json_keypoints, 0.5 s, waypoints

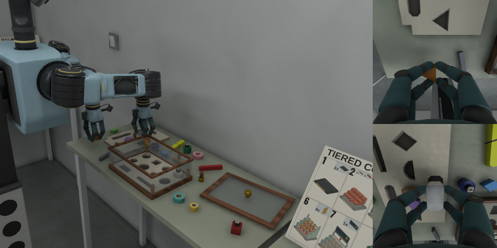R 506 4 58, -1 -1 -100, -1 -100 1, 30, tips 19 -22 131, 19 23 131, -19 23 131, -19 -22 131. L 307 80 69, 0 0 -100, -1 -100 0, 3, tips 19 8 131, 19 -11 131, -19 -9 130, -19 9 130. Base. Camera -318 -1092 704, 65 65 -40, 72 -69 4
{"right": {"points": [506.9, 5.5, 177.6, 505.8, 29.2, 57.4, 505.2, -20.3, 57.9], "thumb": [18.6, -22.3, 130.6], "index": [18.6, 23.4, 130.8], "middle": [-18.6, 23.3, 130.9], "ring": [-18.6, -22.4, 131.1]}, "left": {"points": [307.7, 80.5, 189.4, 307.3, 68.9, 69.4, 307.6, 91.5, 69.4], "thumb": [18.6, 8.2, 130.6], "index": [18.6, -10.6, 130.5], "middle": [-18.6, -9.2, 130.0], "ring": [-18.6, 9.2, 130.3]}, "base": [0.0, 0.0, 0.000]}

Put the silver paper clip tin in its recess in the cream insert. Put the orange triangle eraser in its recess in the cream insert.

{"right": {"points": [506.4, 4.9, 159.1, 506.3, 22.0, 39.0, 505.9, -13.1, 39.2], "thumb": [18.6, -17.4, 129.4], "index": [18.6, 13.5, 128.4], "middle": [-18.6, 14.2, 128.5], "ring": [-18.6, -11.9, 128.4]}, "left": {"points": [307.6, 80.4, 189.4, 307.3, 70.2, 69.4, 307.5, 90.2, 69.4], "thumb": [18.6, 5.6, 129.5], "index": [18.6, -4.9, 128.2], "middle": [-18.6, -5.9, 129.0], "ring": [-18.6, 5.9, 129.1]}, "base": [-0.1, 0.0, 0.000]}
